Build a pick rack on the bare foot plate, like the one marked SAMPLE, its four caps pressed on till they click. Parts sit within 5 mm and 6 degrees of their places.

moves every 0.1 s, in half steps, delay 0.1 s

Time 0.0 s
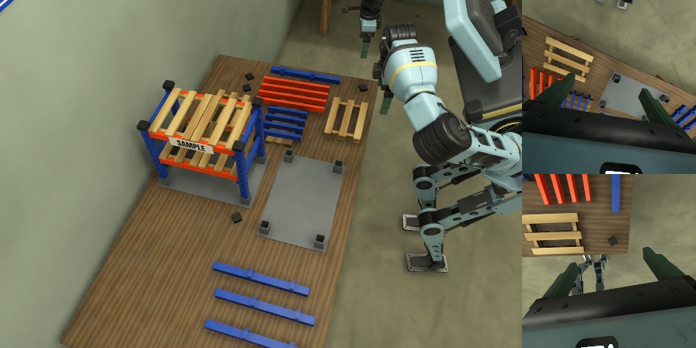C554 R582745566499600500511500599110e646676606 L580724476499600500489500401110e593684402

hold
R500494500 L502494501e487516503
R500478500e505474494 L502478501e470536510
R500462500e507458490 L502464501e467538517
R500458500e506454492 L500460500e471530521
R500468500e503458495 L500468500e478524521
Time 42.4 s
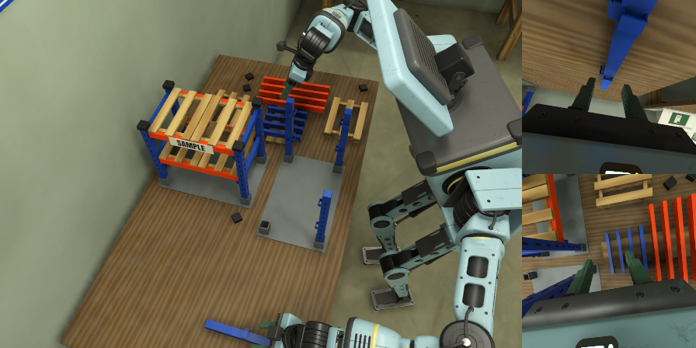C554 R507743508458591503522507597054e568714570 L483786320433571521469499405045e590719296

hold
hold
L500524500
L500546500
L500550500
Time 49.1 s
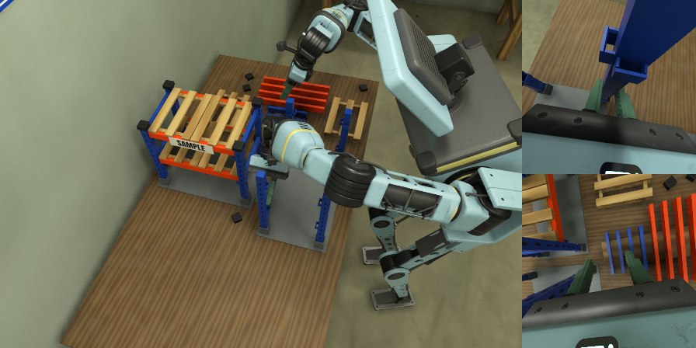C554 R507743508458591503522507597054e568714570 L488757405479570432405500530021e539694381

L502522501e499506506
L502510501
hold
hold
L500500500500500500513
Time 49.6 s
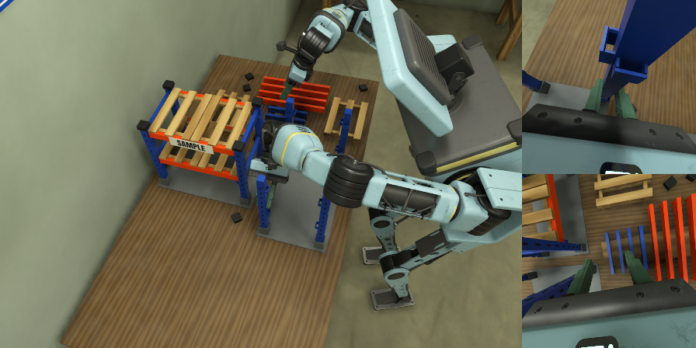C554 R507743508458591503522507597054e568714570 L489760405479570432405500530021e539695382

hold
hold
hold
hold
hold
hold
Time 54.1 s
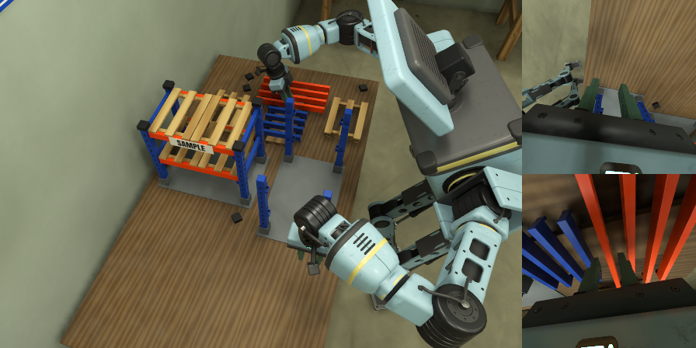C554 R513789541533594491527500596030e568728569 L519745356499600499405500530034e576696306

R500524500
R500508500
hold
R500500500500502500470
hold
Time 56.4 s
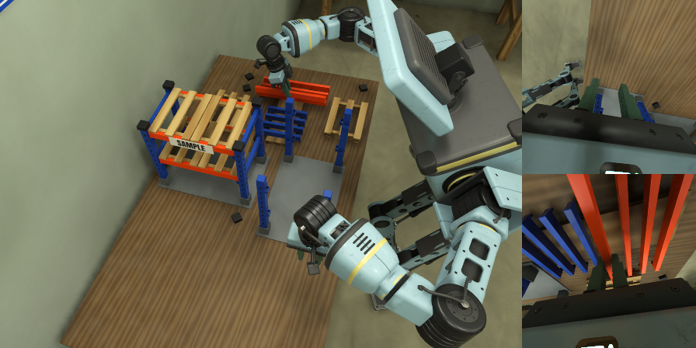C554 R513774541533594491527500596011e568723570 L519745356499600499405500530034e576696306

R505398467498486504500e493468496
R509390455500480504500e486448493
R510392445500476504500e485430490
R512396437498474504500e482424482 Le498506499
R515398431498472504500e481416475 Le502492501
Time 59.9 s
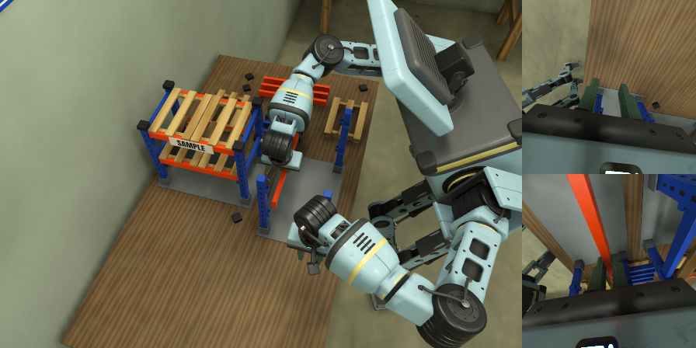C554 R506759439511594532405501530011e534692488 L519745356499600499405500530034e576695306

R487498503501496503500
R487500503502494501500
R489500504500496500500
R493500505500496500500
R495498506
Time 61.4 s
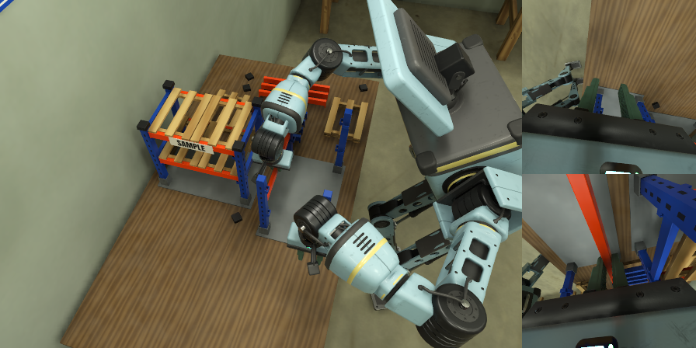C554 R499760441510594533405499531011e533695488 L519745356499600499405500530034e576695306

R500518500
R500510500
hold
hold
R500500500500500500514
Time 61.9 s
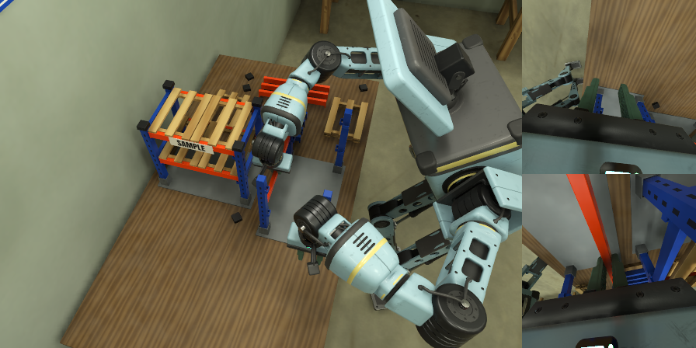C554 R499764442510594533405499531011e533697488 L519745356499600499405500530034e576695306

hold
hold
hold
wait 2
R500472500500500500505
R500440500498496499500e508466502
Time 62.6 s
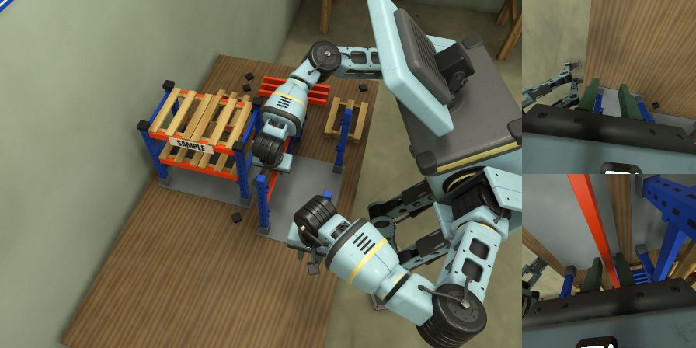C554 R499763442510594533405499531025e533697488 L519745356499600499405500530034e576695306

R499410506495482497500e512450515
R501392516491468496500e517440533
R504388536489460495500
R505392556490458497500
R504404576492464498500
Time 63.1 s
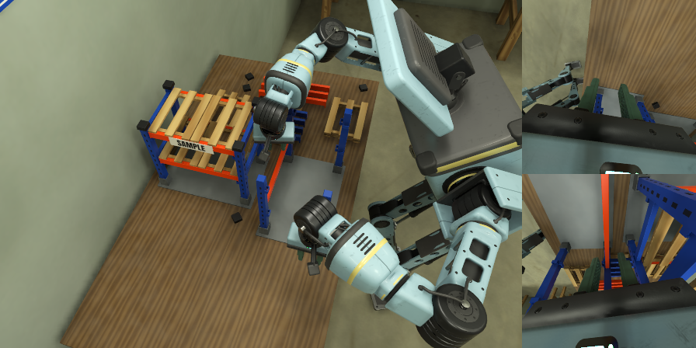C554 R500734449504596527400503501030e537681500 L519745356499600499405500530034e576695306

R504414589494470499500e531458594
R503428600495476502500e535464596
R504440607497480501500e536478597
R505468610496480498500e532498597
R506500608497478496500e531516598
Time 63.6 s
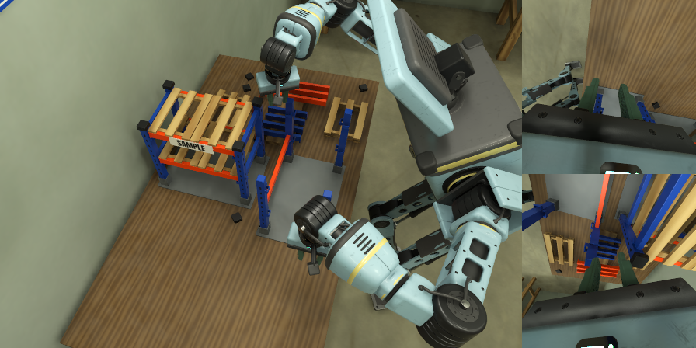C554 R501716477497597522403503477030e546674527 L519745356499600499405500530034e576695306

R510542604496470496500e530534600
R514576592494462495500e529550598
R515594577494454495500e530562591
R515604564494450495500e530564578
R515612555494450495500e529564566
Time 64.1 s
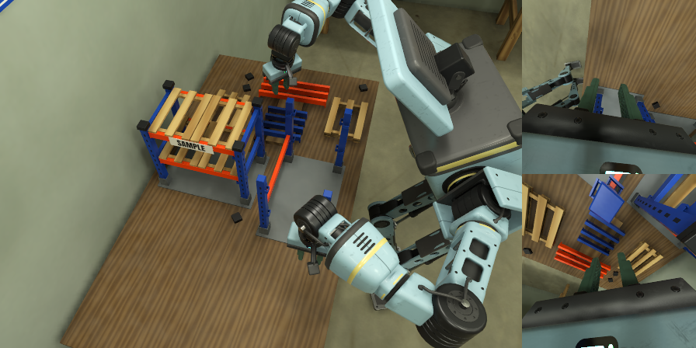C554 R504733499495599516416504446030e553684548 L519745356499600499405500530034e576695306

R514614547493450496500e529564557
R512618539495448497500e530562551
R509620531494448499500e524558537
R506614519493452501500e520550528
R505606512495456502500
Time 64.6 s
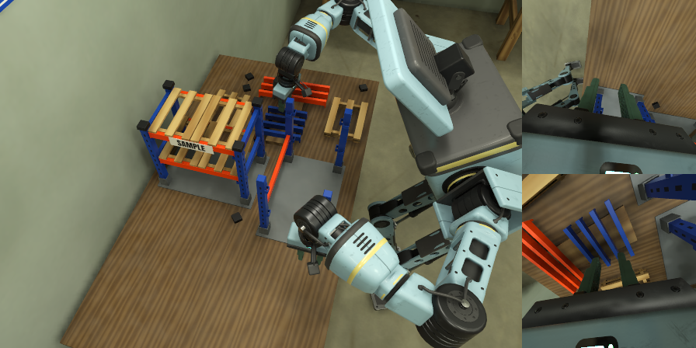C554 R507766510492599507451502413030e561702563 L519745356499600499405500530034e576695306

R501580507496466503500
R501554503499478502500
R500524500499490502500
hold
R500500500
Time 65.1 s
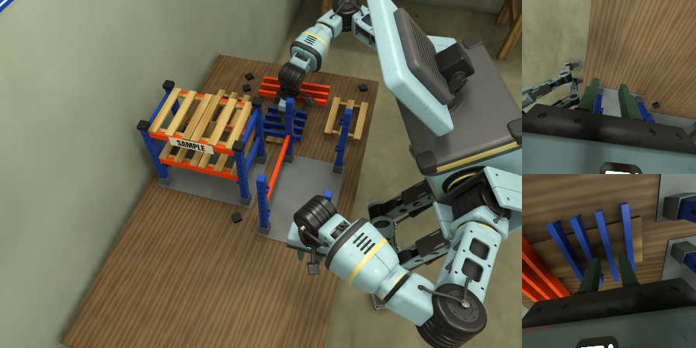C554 R508782511489599503473500404030e563710566 L519745356499600499405500530034e576695306

hold
R500504500
R500522500
R500542500
R499548502
R497542501
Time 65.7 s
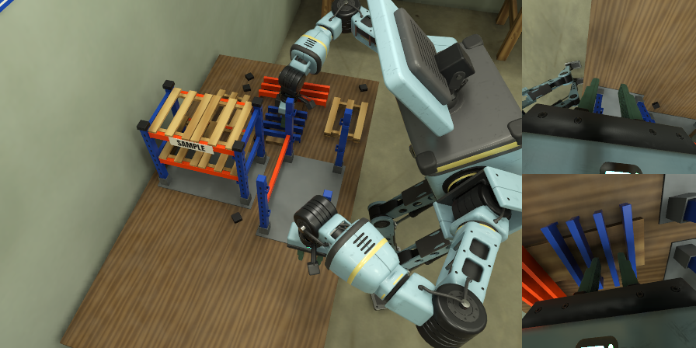C554 R508788511489599503472500404030e562713566 L519745356499600499405500530034e576695306

R500524500
hold
hold
R500500500500500500470
hold
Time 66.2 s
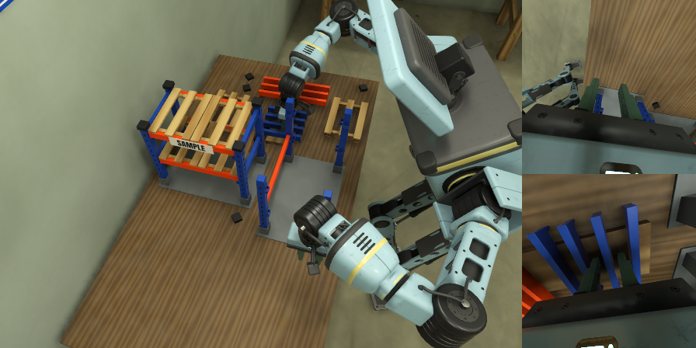C554 R507793512489599503472500404030e561714565 L519745356499600499405500530034e576695306

hold
hold
hold
hold
R500482500e502486501
R500464500
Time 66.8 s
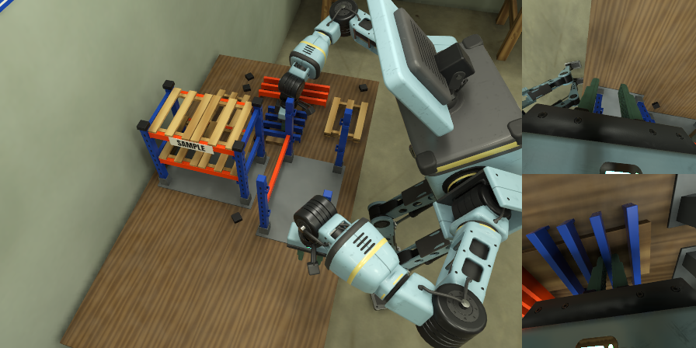C554 R507793512489599503472500404011e561714565 L519745356499600499405500530034e576695306

R500450500
R501446498
R500456500
R500468500
R500486500
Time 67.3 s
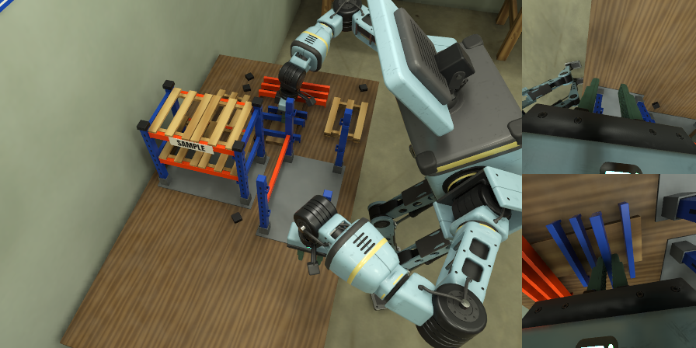C554 R507781511489599503472499404011e563710566 L519745356499600499405500530034e576695306

hold
hold
R500472500
R501442498
R508412493e509464500
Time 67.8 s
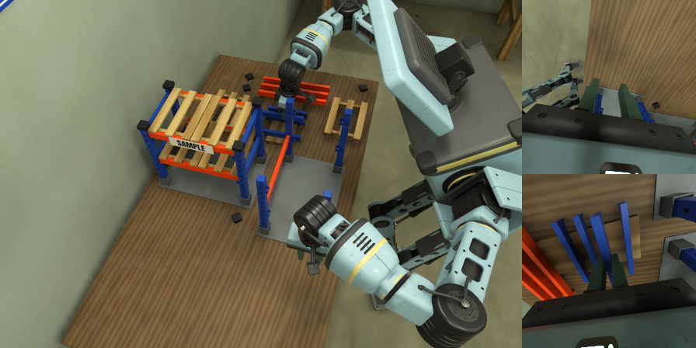C554 R507775512489599503472499404011e564707567 L519745356499600499405500530034e576695306

R513394487e511456501
R523386476500502500500e510454498
R537394463499502502500
R549406446499502502500
R557420430500502500500
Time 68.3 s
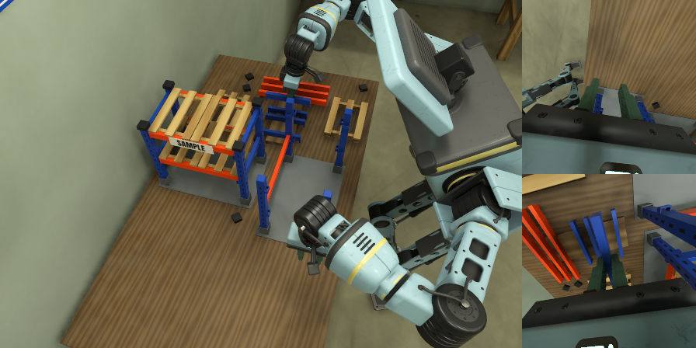C554 R515746505487599502471498404011e566696565 L519745356499600499405500530034e576695306

R564434418
R566446413499502497500e475446456
R562456417e477446453
R554464429e475462456
R536478451498502499500e474488467
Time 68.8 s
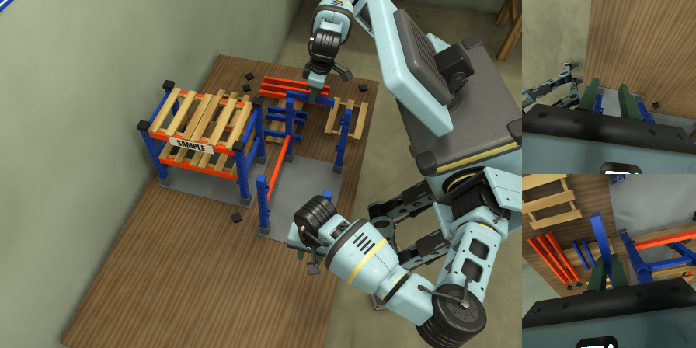C554 R530731485488599503470499405011e561684556 L519745356499600499405500530034e576695306

R519496471e480502481
R508528488499500497500
R502556496
R500574500
R500582500e487532503
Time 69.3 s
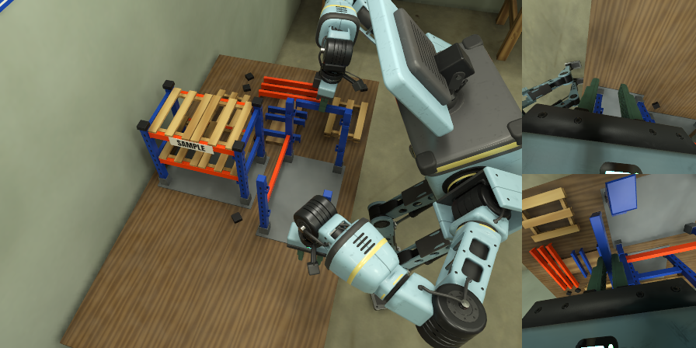C554 R536735477489599502469499405011e555686552 L519745356499600499405500530034e576695306

R498584499e487532503
R500580500e486536502
R500566500e488530501
R500548500
R500524500
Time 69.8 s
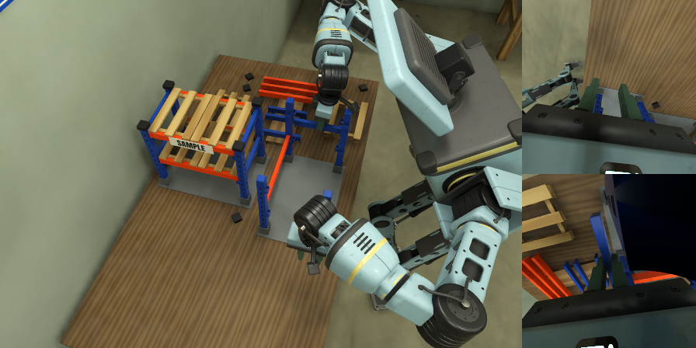C554 R535758477489599502469499405011e551696552 L519745356499600499405500530034e576696306

hold
R500500500
hold
hold
R500500496500496500500
R500500491500492500500
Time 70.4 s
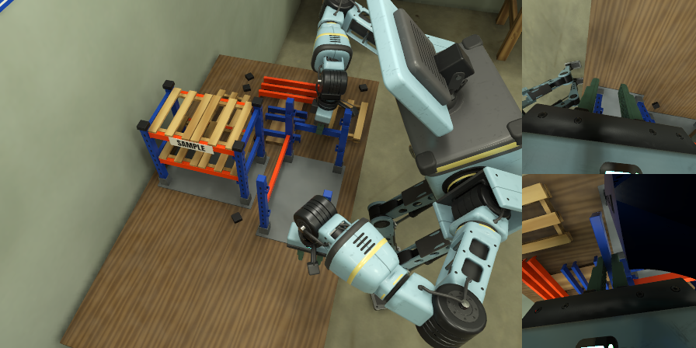C554 R535760477489599502470499404011e551696552 L519745356499600499405500530034e576695306

R499500488500492500500
R498498490500492500500
R497498492500492500500
R496500491500494500500
R495500493
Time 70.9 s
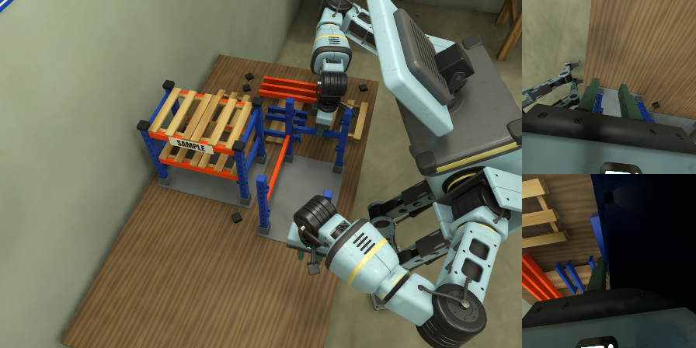C554 R535760475489599501477499403011e549696550 L519745356499600499405500530034e576695306

R493500496
R494500495499504502500
R496500489499506502500
R497500487500508500500
R497500487500510500500
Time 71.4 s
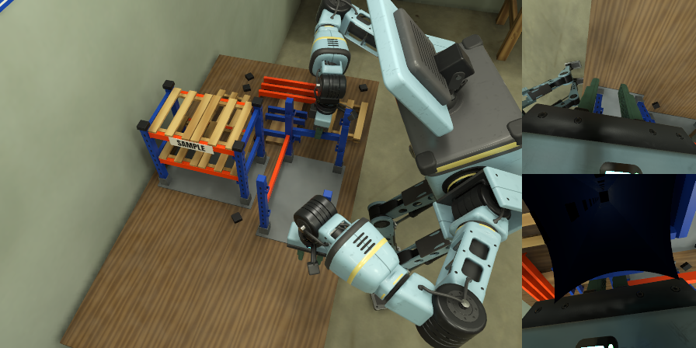C554 R534760472488599501475498403011e548696548 L519745356499600499405500530034e576695306

R498502490500508500500
R501506494500506500500
R501512498
R500518500
R500520500
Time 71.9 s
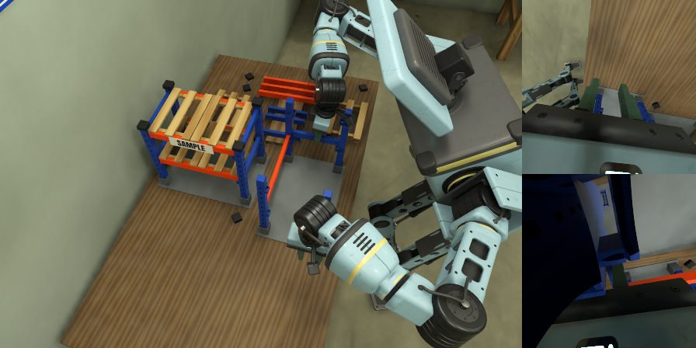C554 R533762471488599502469498405011e546697545 L519745356499600499405500530034e576695306

R500518500
R500510500
hold
hold
R500500500500500500514
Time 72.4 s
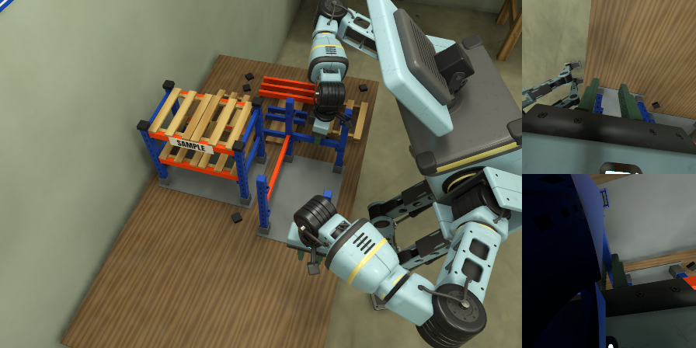C554 R533765471488599502469498405011e545699545 L519745356499600499405500530034e576695306

hold
hold
hold
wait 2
R500482500
R500466500e507476499
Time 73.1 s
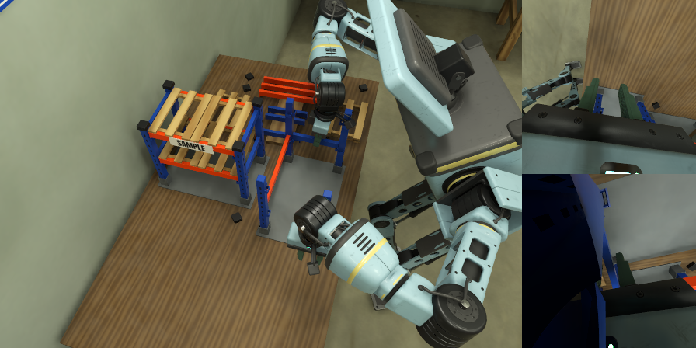C554 R533764471488599502469498405025e545699545 L519745356499600499405500530034e576695306

R500466500
R500472500
R500484500
hold
hold
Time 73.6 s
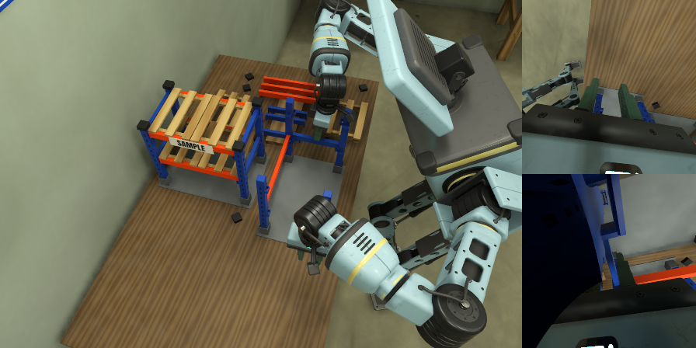C554 R533757471488599502469498405025e547694545 L519745356499600499405500530034e576695306

hold
Re496516503
Re492534503
Re490544502
Re490546502
Re492546498
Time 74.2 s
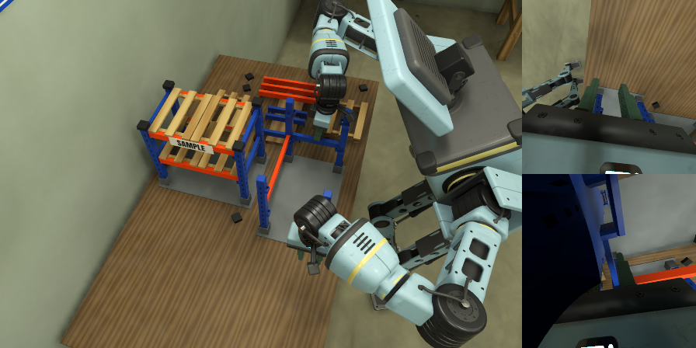C554 R533757471488599502469498405025e545703546 L519745356499600499405500530034e576695306

hold
R500500500
hold
hold
R501486503499514497505
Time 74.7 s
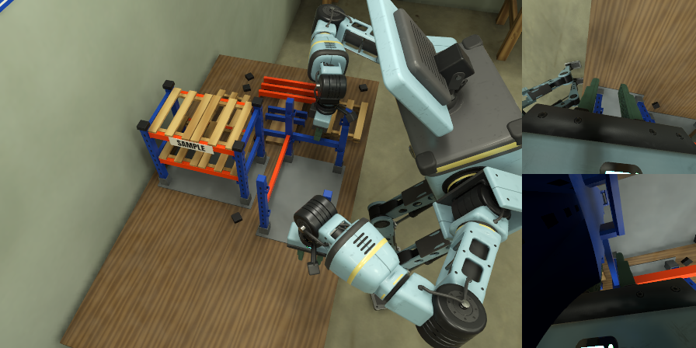C554 R533757471488599502469498405025e544706546 L519745356499600499405500530034e576695306

R501468507497530496500
R502456519496544496500
R502452532495554493500
R503456548496562491500
R503462557496562491500
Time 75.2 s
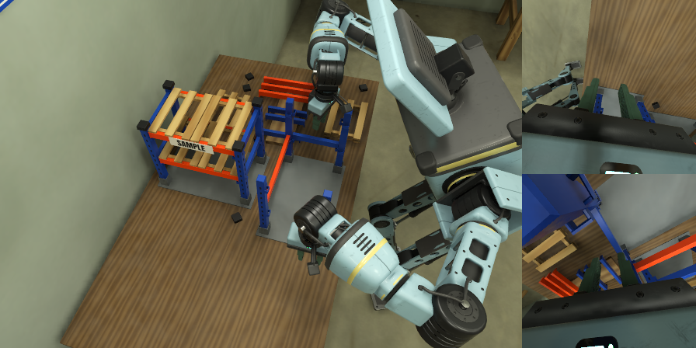C554 R534747476494600502436497423030e547703550 L519745356499600499405500530034e576695306

R502472562498562490500
R502480562500564491500e545494545
R502488562500564491500e545498540
R501496561501562489500e545504540
R496504561503562490500
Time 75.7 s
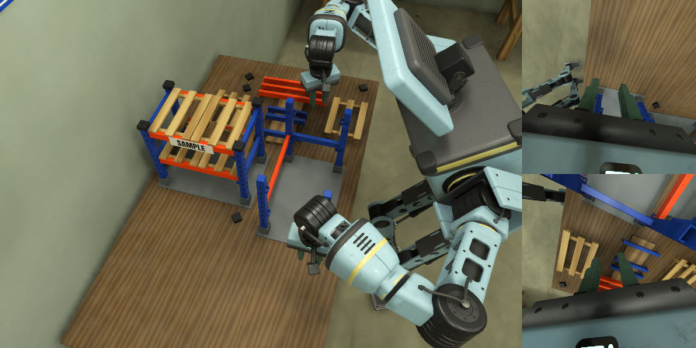C554 R535741495504600500402504479030e562702564 L519745356499600499405500530034e576695306

R492510561503562490500
R489516562503562490500
R486522563504562491500
R482526567507564490500
R479530568508562488500
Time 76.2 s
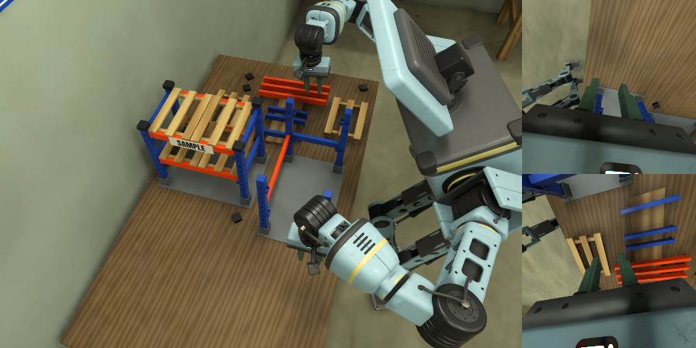C554 R532745510512599498407512534030e570706571 L519745356499600499405500530034e576695306

R477534567508562488500e526512515
R475536568507562490500e520508510
R473538567510560489500
R473542567511560488500
R471546566513560488500
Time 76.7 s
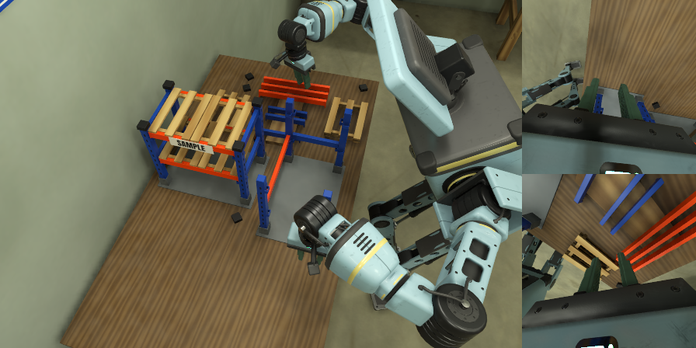C554 R524756531522597494449517584030e577710575 L519745356499600499405500530034e576695306

R474552565513562488500
R473556563514562489500
R475558559515560488500
R478562547515556488500
R483564538514550489500e482510491
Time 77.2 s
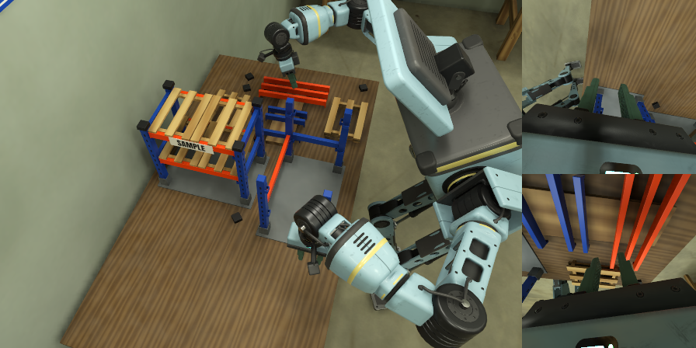C554 R518770546530595492501509600030e575714574 L519745356499600499405500530034e576695306

R490556524513538493500e482504491
R495542511509524496500e487510494
R499522502504512497500e493508496
R502508501
hold
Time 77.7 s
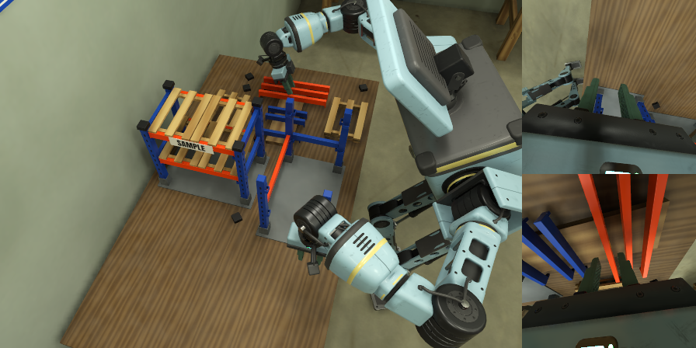C554 R516782551533594490527500596030e571717572 L519744356499600499405499530034e576695306

R500500500
hold
hold
R500522500
R500544500
R500550500
